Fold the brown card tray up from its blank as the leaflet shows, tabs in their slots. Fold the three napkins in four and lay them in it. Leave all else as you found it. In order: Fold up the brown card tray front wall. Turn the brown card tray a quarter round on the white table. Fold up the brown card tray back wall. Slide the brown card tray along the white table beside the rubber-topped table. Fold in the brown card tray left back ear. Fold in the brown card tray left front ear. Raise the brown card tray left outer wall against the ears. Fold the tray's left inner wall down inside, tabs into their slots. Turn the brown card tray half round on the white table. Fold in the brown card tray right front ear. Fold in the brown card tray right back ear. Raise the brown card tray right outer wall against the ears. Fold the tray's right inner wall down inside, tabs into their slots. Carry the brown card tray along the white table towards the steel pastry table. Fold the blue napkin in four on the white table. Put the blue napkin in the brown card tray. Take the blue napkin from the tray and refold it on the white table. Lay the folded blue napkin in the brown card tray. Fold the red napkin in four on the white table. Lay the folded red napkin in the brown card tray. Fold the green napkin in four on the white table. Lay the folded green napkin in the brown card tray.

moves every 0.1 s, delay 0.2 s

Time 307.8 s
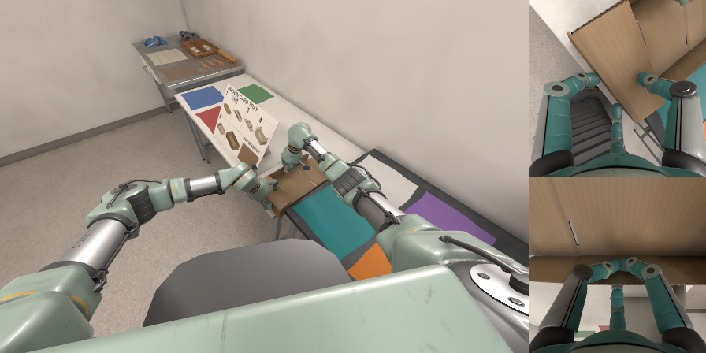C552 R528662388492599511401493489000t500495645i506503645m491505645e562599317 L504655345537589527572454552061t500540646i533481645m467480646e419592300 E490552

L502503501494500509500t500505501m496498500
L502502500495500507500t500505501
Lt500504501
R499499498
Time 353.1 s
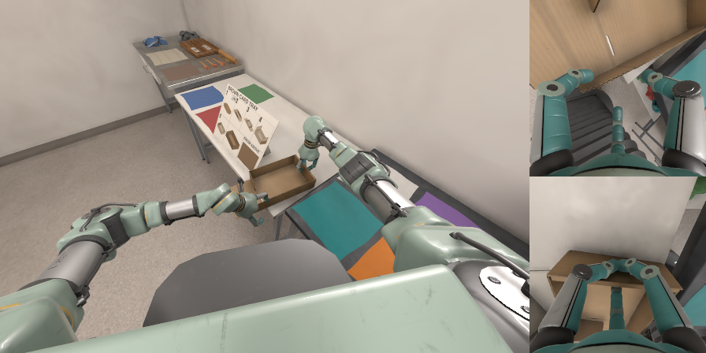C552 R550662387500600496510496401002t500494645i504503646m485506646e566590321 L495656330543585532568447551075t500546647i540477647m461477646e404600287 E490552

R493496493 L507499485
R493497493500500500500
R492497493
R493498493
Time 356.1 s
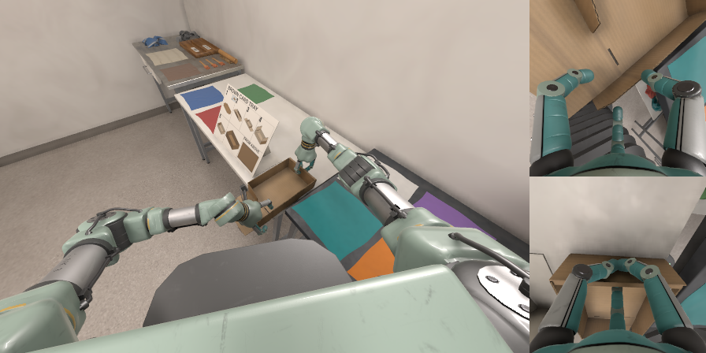C552 R546662384499600495521495402002t500494645i505503646m485507646e566592320 L498657323543585532568447551075t500546647i540477647m461477646e405602285 E490552

R500501498
R500504497
R500506497
R500507497
R500508497
hold
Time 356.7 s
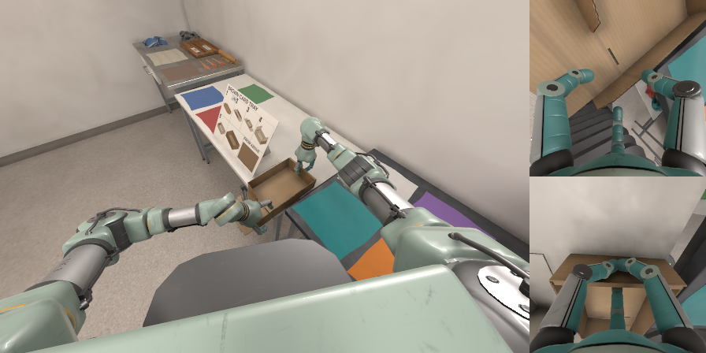C552 R546662385498600495521495402002t500495645i504503646m485507646e566592321 L498657323543585532568447551075t500546647i540477647m461477646e406603286 E490552

R500509497t500524483
hold
Rm534481474
hold
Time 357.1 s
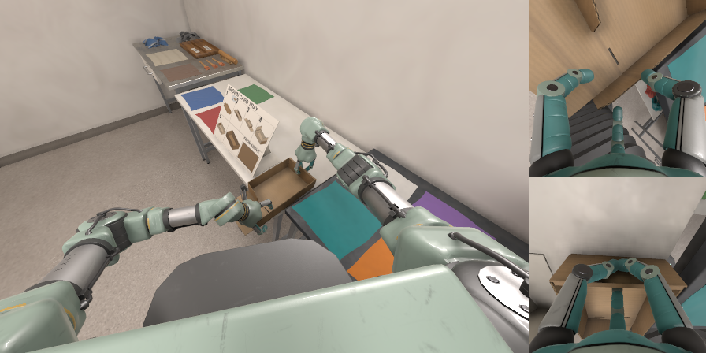C552 R546662386498600495522495402002t500495645i504503646m485508645e565592322 L498657324543585532568447551075t500546647i540477647m461477646e406603286 E490552

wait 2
L498509505500500501500
L496519508
L496524508
L498522504
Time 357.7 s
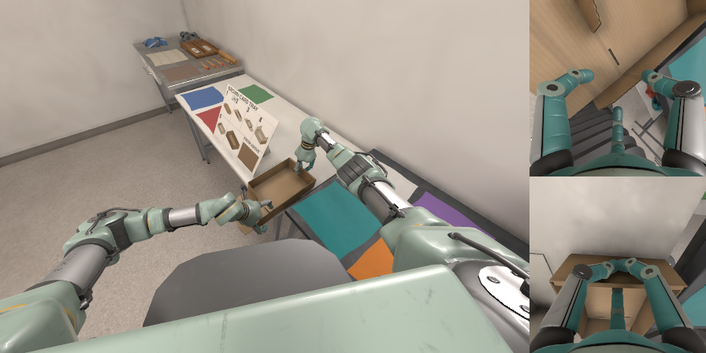C552 R546662386498600495522495402002t500495645i504503646m485508645e565592322 L498658325543585532568447551075t500546647i540477647m461477646e406603286 E490552

L500519502
L501515500
L501502500e501499502
L501487500e499491507
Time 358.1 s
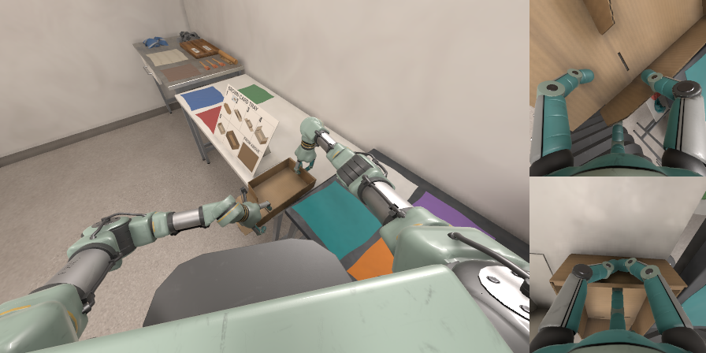C552 R546662386498600495522495402002t500495645i504503646m485508645e565592322 L497665326542585532568447551075t500546647i540477647m461477646e407606284 E490552

L502474501
L502471501
L501478500
hold
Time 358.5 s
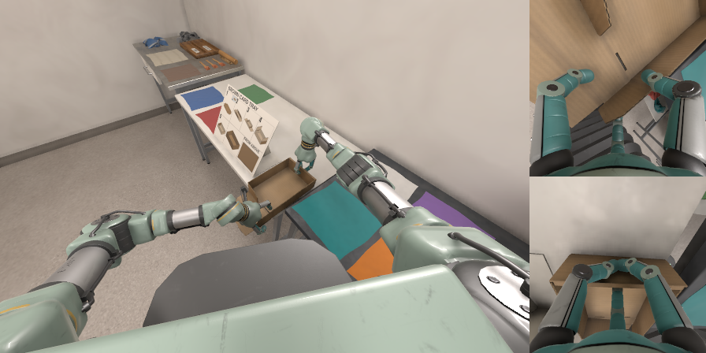C552 R546662386498600495521495402002t500495645i504503646m485508645e565592322 L498662326542585532568447551075t500546647i540477647m461477646e407605285 E490552

L500496500
hold
hold
hold
hold
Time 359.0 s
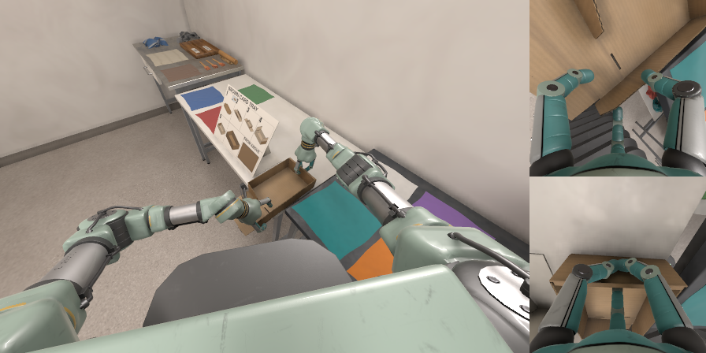C552 R546662386498600495521495402002t500495645i504503646m485508645e565592322 L498658326542585532568447551075t500546647i540477647m461477646e406602287 E490552

L501499501
hold
hold
L501499501
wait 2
L500499501
L499498503500499500500
L497497504
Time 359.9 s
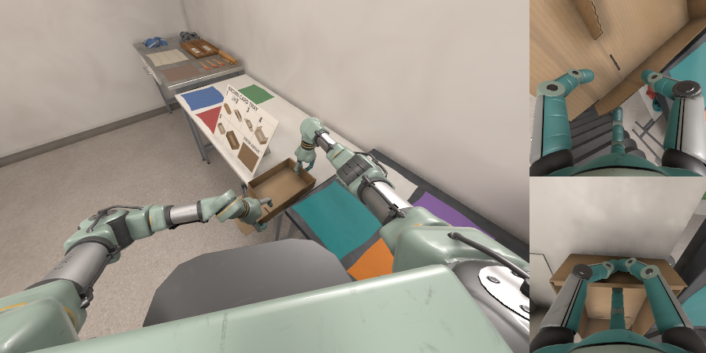C552 R546662386498600495522495402002t500495645i504503646m485508645e565592322 L498658327542585532568447551075t500546647i540477647m461477646e406602288 E490552

L496497505
L495498506
L496499506
L495499506
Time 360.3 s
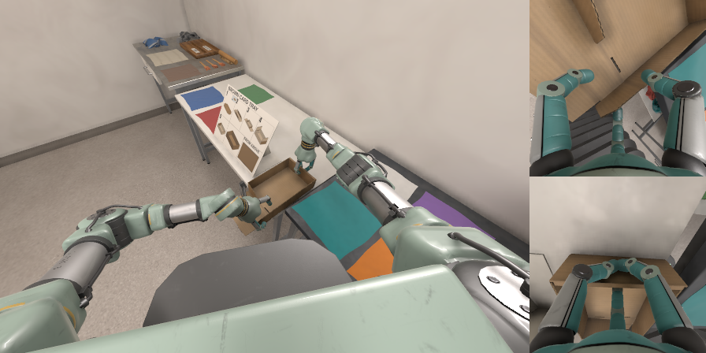C552 R546662386498600495522495402002t500495645i504503646m485508645e565592322 L497657328542585532568447551075t500546647i540477647m461477646e406601288 E490552

L495499505
L495499506
L496499506
L497499506
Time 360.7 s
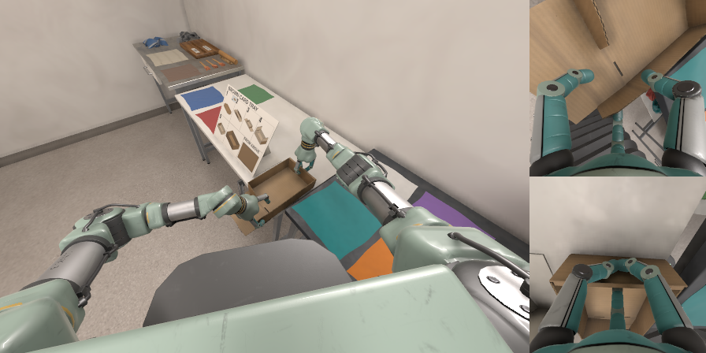C552 R546662386498600495522495402002t500495645i504503646m485508645e565592322 L495657330542585532567447551076t500546647i540477647m460477646e405601288 E490552

L497499507
L497499507m500500501
L497500508
L497500507
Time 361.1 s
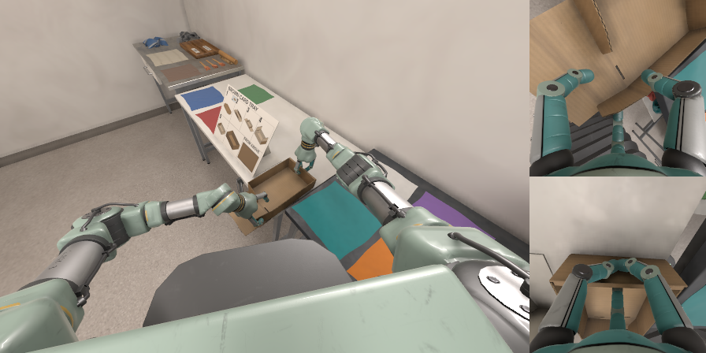C552 R546662386498600495521495402002t500495645i504503646m485508645e565592322 L494657332542585532568447551076t500546647i540477647m459477646e404600288 E490552

L498500508m502500500
L498499508m503500500
L499499508
L499499508m504500500
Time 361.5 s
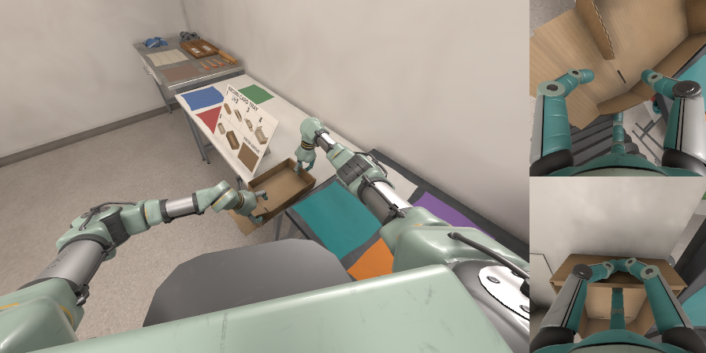C552 R546662386498600495521495402002t500495645i504503646m485508645e565592322 L493657334542585532568447551077t500546647i540477647m458477647e404599288 E490552

L499499507m504500499
L499499507m504501499
hold
hold
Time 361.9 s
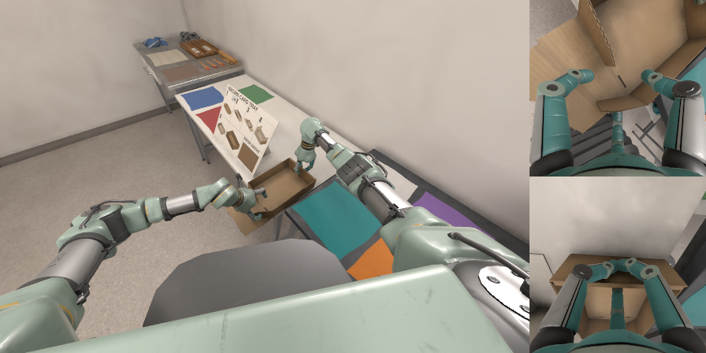C552 R546662386498600495521495402002t500495645i504503646m485508645e565592322 L493657337542585532568447551076t500546647i540477647m460476647e405599289 E490552

hold
L502500508
L504500516
L508500523m502501500
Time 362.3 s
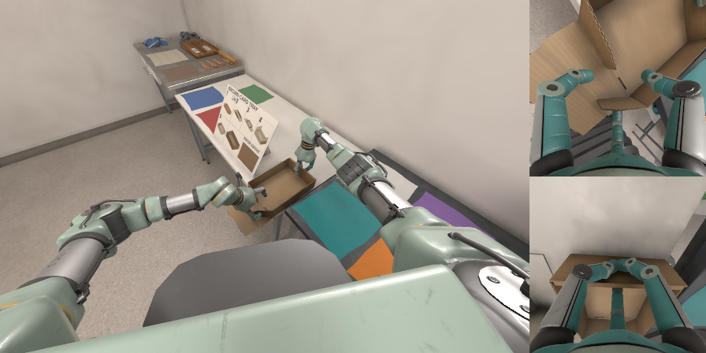C552 R546662386498600495522495402002t500495645i504503646m485508645e565592322 L493657338542585532568447551076t500546647i540477647m461477646e405598289 E490552

L512500524500501500500
L516500522
L519499519m501502500
L522499515
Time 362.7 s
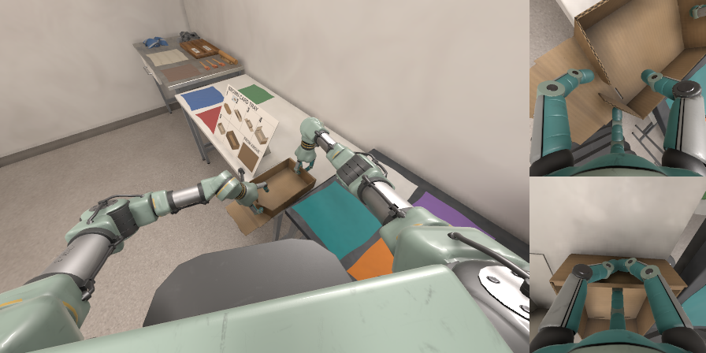C552 R546662386498600495522495402002t500495645i504503646m485508645e565592322 L495657344542585532568447551075t500546647i540477647m461476646e409598292 E490552

L523499512m500502500
L524499508
L525499504
L525499500m499502500
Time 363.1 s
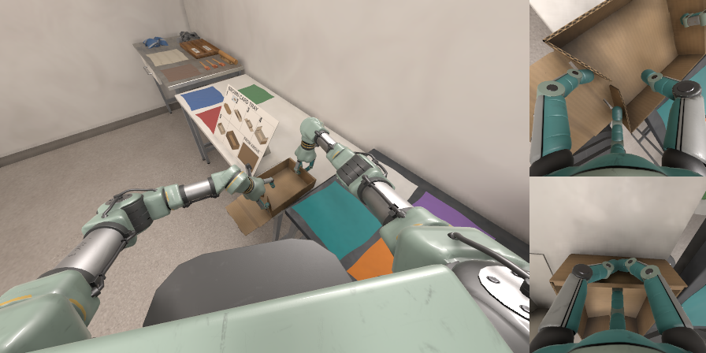C552 R546662386498600495522495402002t500495645i504503646m485508645e565592322 L502657349542585531568447551075t500546647i540477647m461477646e416597296 E490552

L522500498
L515500497
L506500497
L494500493m498501500
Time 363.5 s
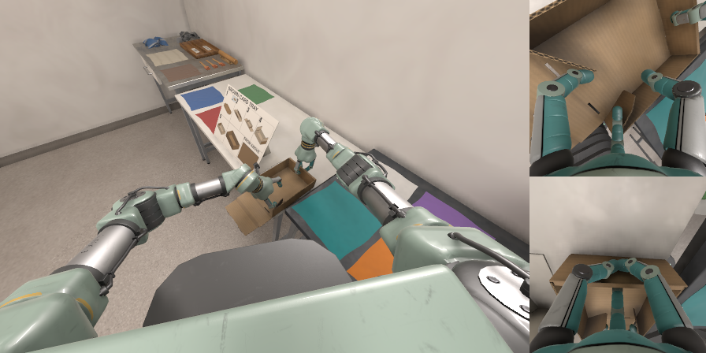C552 R546662386498600495522495402002t500495645i504503646m485508645e565592322 L510657349542585532568447551075t500546647i540477647m462477646e423598298 E490552

L485500488
L477500483m497500500
L475499480m497499500
L470499477
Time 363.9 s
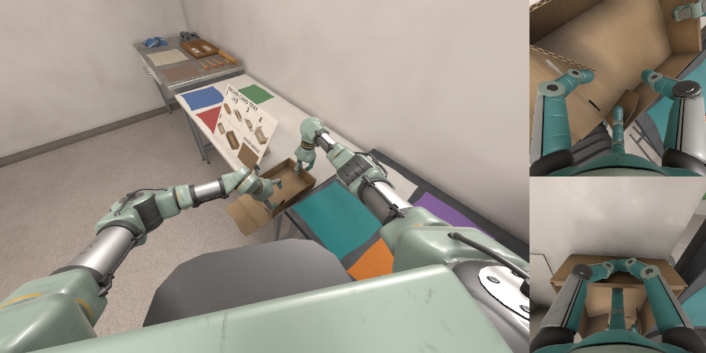C552 R546662386498600495522495402002t500495645i504503646m485508645e565592322 L508657347542585532568447551074t500546647i540477647m462479646e422598297 E490552

L465499475m498499500
L461498473m500499500
L461498474m501499500
L472498481
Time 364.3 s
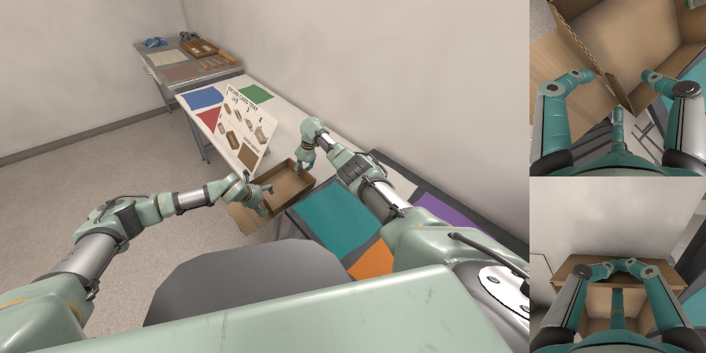C552 R546662386498600495522495402002t500495645i504503646m485508645e565592322 L498657340542585532568447551076t500546647i540477647m459478646e411599293 E490552

hold
hold
hold
L501500500
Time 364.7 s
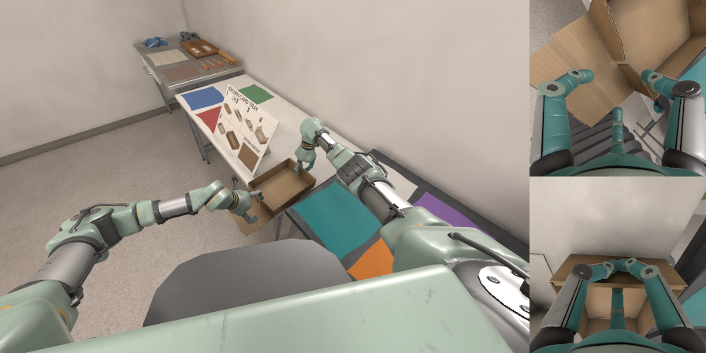C552 R546662386498600495521495402002t500495645i505503646m485508645e565592322 L489656334543585532568447551076t500546647i540477647m460477646e401598287 E490552

hold
L494501496t500509500i507496500m493496500
L483502491501499498500t500517500i514492500m486492500
L471504485502499497500e471500476
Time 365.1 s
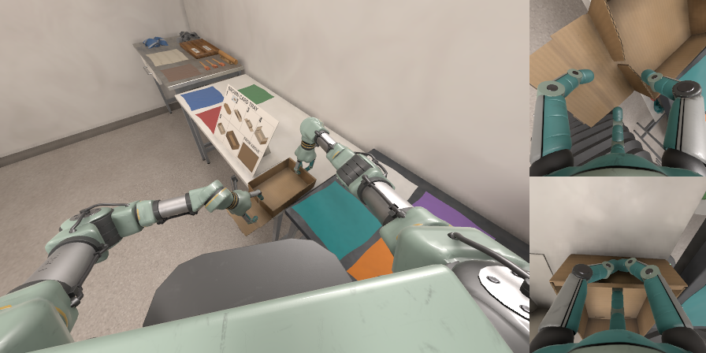C552 R546662386498600495522495402002t500495645i504503646m485508645e565592322 L489657334542585532568447551076t500546647i540477647m460477646e400598287 E490552

L465505482503498497500i509495500e466500470
L464507481503499497500
L465507481502499497500
L467509480502499497500t500506500i505497500m494497500
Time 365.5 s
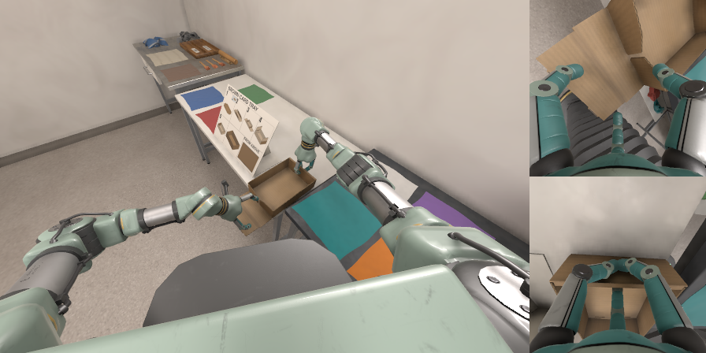C552 R546662386498600495522495402002t500495645i505503646m485508645e565592322 L480658329544583534566444551108t500562647i553469647m447469647e393598280 E490552

L468511480503499496500t500512500i511494500m488493500
L470514478503499496500t500512500
L472516478503500496500
L474518478503500496500
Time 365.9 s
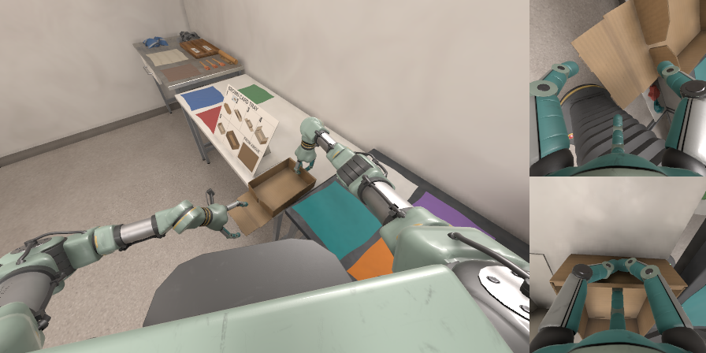C552 R546662386498600495522495402002t500495645i504503646m485508645e565592322 L469661323547580537563440550126t500571647i561465647m438465647e383598269 E490552

L475519479503500496500
L477523481503500496500t500505500i505497500m496497500
L479526483504500496500t500506500i506496500m494497500
L483530485504500496500
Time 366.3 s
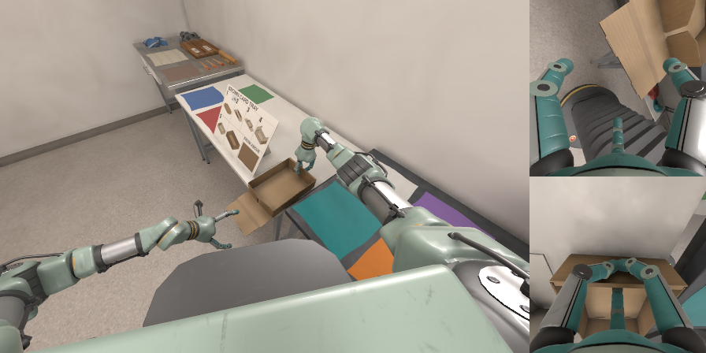C552 R546662386498600495521495402002t500495645i505503646m485508645e565592322 L460667316551576540560436548135t500576647i565463647m434462647e376599257 E490552

L485533487504500496500i502499500
L490533491503500496500e505513484
L493532494e509515489
L498530498e512516495
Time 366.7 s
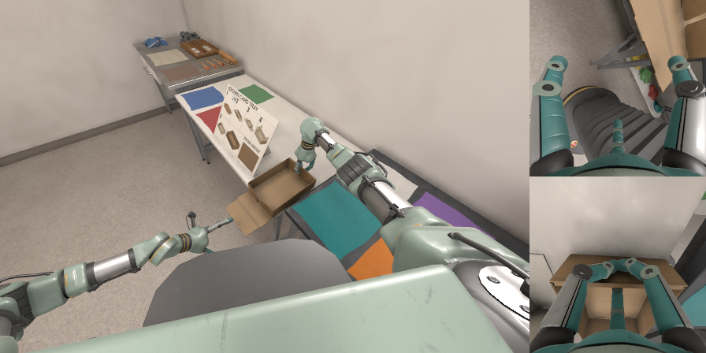C552 R546662386498600495521495402002t500495645i505503646m485508645e565592322 L454677312554572543557431545142t500582647i571459647m429459646e374601248 E490552

L502527501
L506524504
L510520507
L512515509
